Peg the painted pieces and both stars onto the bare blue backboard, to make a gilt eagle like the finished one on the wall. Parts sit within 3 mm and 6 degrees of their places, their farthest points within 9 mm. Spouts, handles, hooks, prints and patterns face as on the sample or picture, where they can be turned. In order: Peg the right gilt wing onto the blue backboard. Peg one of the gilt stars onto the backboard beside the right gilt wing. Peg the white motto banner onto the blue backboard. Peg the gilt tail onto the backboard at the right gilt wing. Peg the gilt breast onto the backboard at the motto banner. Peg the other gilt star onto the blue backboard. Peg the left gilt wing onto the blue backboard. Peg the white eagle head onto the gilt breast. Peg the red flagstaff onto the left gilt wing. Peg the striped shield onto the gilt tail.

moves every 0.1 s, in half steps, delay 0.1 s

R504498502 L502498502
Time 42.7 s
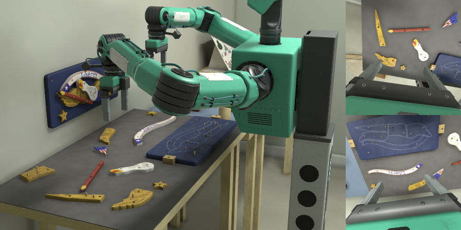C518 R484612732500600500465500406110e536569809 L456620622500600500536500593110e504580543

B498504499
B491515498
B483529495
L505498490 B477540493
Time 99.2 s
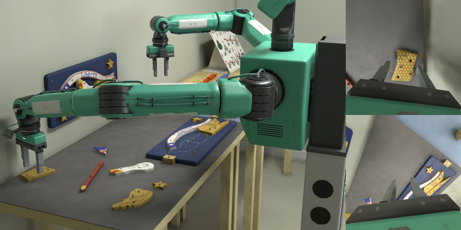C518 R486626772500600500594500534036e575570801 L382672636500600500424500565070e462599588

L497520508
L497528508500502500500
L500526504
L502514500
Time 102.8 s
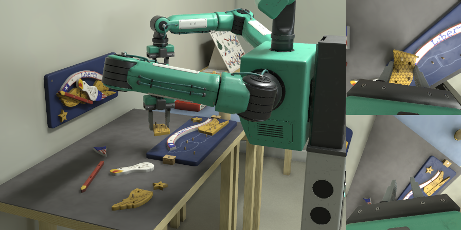C518 R486626772500600500594500534036e575570801 L493657699500600500599500515051e464583612

L613498563500566500500e522506603
L613498561500566500500e529510604
L609502557502562498500e532512598
L601508554502558498500
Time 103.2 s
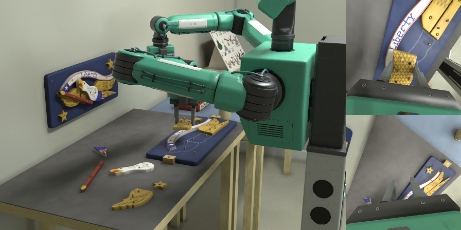C518 R486626773500600500594500534036e575570801 L517658712500600500595500467051e470584634

L575530540502546500500
L550550524500530500500
L525550510500514500500
L508538501
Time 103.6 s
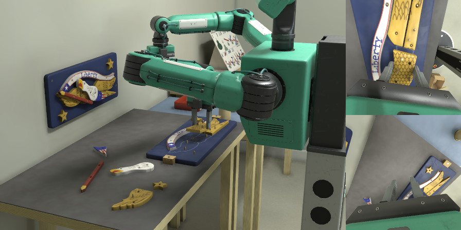C518 R486626772500600500594500534036e575570801 L529666719500600499584500445051e475590646

L500518498
hold
hold
hold
hold
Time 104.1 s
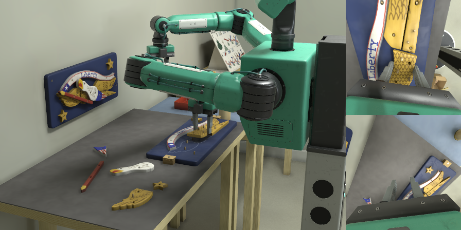C518 R486626772500600500594500534036e575570801 L529669719500600500584500445051e475591646

L500498496
hold
L500498496
hold
hold
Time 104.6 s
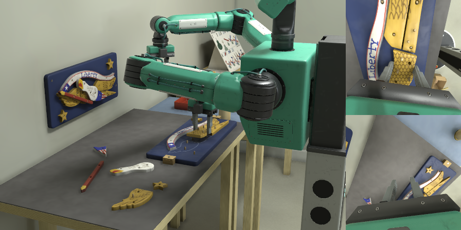C518 R486626772500600500594500534036e575570801 L529669718500600500584500445051e475591646

hold
L500502498
L498506498
L500510498
L500510498
L502510498
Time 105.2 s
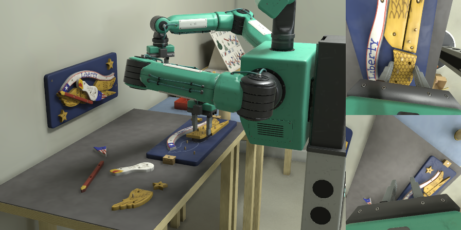C518 R486626772500600500594500534036e575570801 L528671718500600500584500445051e475593646

L502508498
L502510498
L500512498
L500516498e502506504
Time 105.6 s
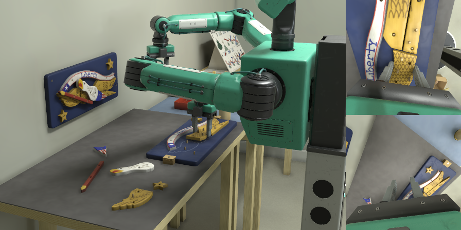C518 R486626772500600500594500534036e575570801 L528672719500600500584500445051e475594646

L500518496
L500520496
L500520496
hold
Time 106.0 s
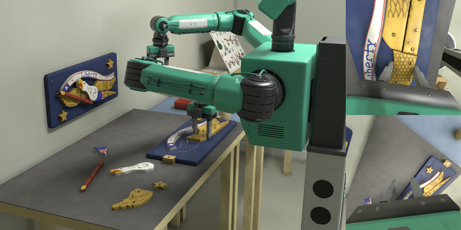C518 R486626772500600500594500534036e575571801 L528674719500600500584500445051e475594646

hold
hold
L500506496
L500500496500498500510
L500498496
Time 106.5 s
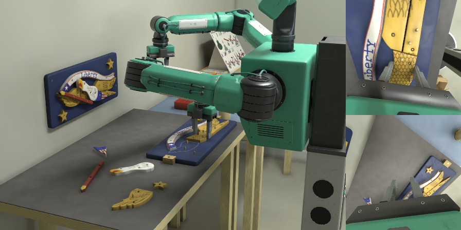C518 R486626773500600500594500534036e575571801 L528674719500600500584500446062e475594646

hold
hold
L502496498
L502486498
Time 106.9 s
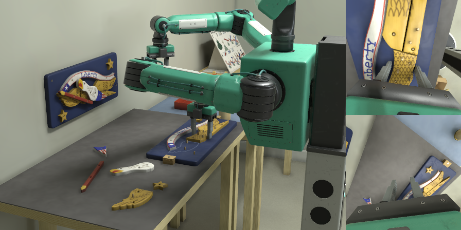C518 R486626772500600500594500534036e575571801 L528674718500600500584500446061e475594646

L500470496
L497444488500502500500
L492424473500504500500
L479434436500510500500e475456438
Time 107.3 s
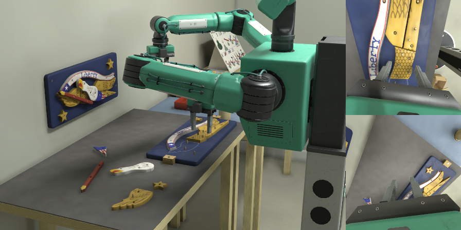C518 R486626773500600500594500534036e575571801 L527663716500600500583500445061e474588643

L466456402500514500500
L460480383500516500500
L460494379500516500500
L458498379498518500500e472496374
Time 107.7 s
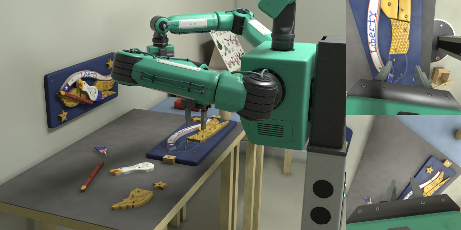C518 R486626772500600500594500534036e575570801 L519658694500600501577501436061e466583620

L460500379498518500500e481494369
L460500379498516500500e489498362
L460500379500516500500e498506354
L458500379500518500500e512506353
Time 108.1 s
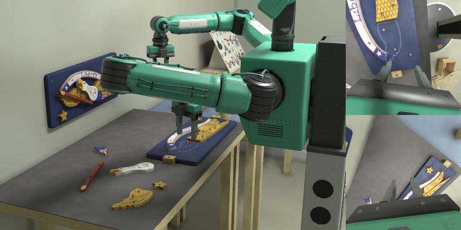C518 R486626772500600500594500534036e575570801 L510657669500600501568501427061e463583591

L460500377498518500500e524508348
L460500379498518500500e538510344
L458500381498516500500e552512343
L458500381500516500500e569518342
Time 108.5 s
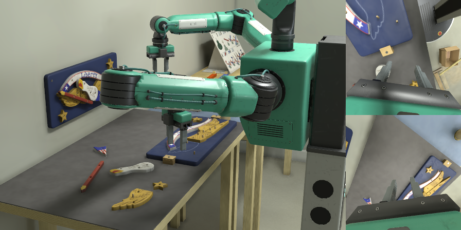C518 R486626772500600500594500534036e575571801 L501658644500600501558500419061e471585557

L460500381500516500500
L463510387498516500500
L466524398498514502500
L472546424498512502500
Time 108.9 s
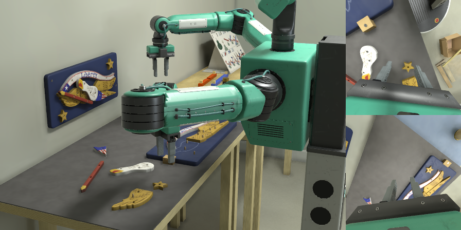C518 R486625772500600500594500534036e575571801 L492660620500600501548501413061e489591528

L482560451
L492554477498504500500
L499538492
L502518500
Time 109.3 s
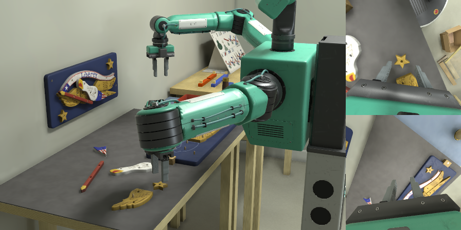C518 R486626772500600500594500534036e575571801 L489671613500600500545500411061e494597522

hold
hold
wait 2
L502500502
L502500504
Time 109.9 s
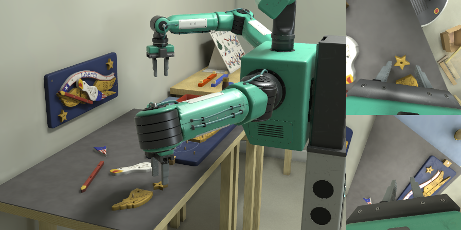C518 R486626772500600500594500534036e575571801 L489672613500600500545500411061e494597523

hold
hold
hold
L502510500500500500496e494498504
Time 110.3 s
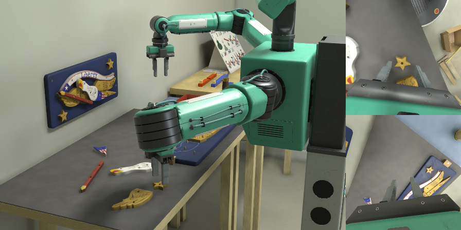C518 R486626772500600500594500534036e575571801 L489672614500600500545500411061e493597523

L500522500500502500500e491498509
L500528500
L500526500
L502516500
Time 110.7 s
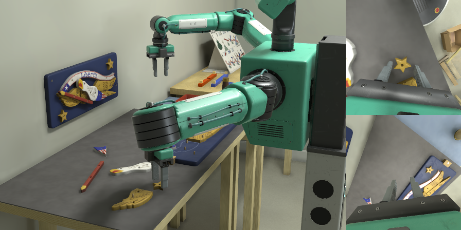C518 R486626772500600500594500534036e575571801 L489677614500600500544500410057e492597524

hold
hold
hold
L502498500500500500460
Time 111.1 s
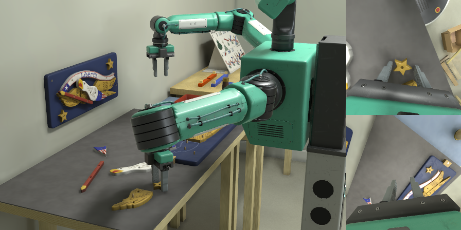C518 R486626772500600500594500534036e575571801 L489678614500600500544500410057e492598524

L502498500500500500460
L502498500500500500460
L502498500500500502490
L502498500500500502490
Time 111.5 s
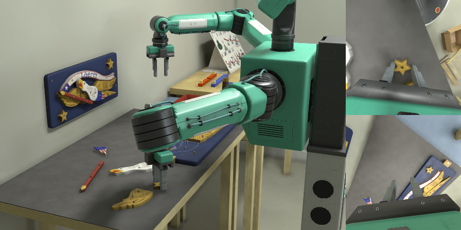C518 R486626772500600500594500534036e575571801 L489678614500600500544500410043e492598524

L502486500500500500490
L502470500
L502442504
L507422513
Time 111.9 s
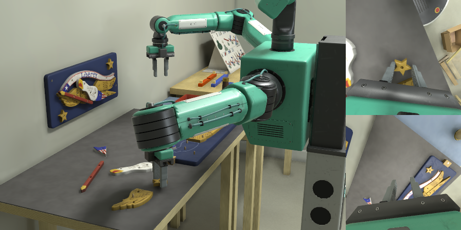C518 R486626772500600500594500534036e575571801 L489672614500600500544500410043e493596523

L521420542
L538432573e434456574
L550458596e411456614
L555482608e407464638
